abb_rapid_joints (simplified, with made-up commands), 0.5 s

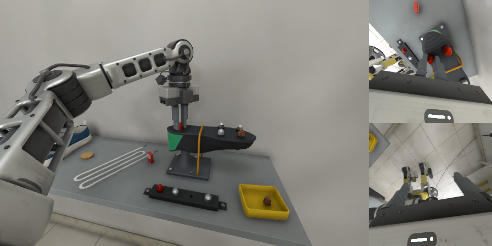R joints -1 142 37 91 -32 110 -149, 302 -268 343, 0 0 -100, 0 -100 0, 110. L joints 121 52 -102 78 -74 106 -83, 479 339 171, 0 0 -100, 94 -34 0, 17. Torso joints 241. Base. Head 36 21. Camera 115 55 354, 75 55 -36, 59 -81 0
T_ROB_R: MoveAbsJ [-0.8,142.1,36.9,91.1,-32.2,110.1,-148.8], v10, fine, tool0;
T_ROB_R: g_MoveTo 110.0;
T_ROB_L: MoveAbsJ [120.8,51.7,-101.6,77.7,-74.1,106.4,-83.2], v10, fine, tool0;
T_ROB_L: g_MoveTo 16.6;
Set_torso [241.4];
Set_base [0.0,0.0,0.0];
Set_head [36.2,21.0];

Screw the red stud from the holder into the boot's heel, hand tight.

T_ROB_R: MoveAbsJ [-0.7,141.9,36.8,91.4,-32.3,109.9,-148.7], v10, fine, tool0;
T_ROB_L: MoveAbsJ [118.6,52.1,-98.4,78.1,-75.6,107.5,-135.3], v30, fine, tool0;
T_ROB_L: g_MoveTo 13.1;
Set_torso [242.7];
Set_base [-0.1,0.0,0.0];
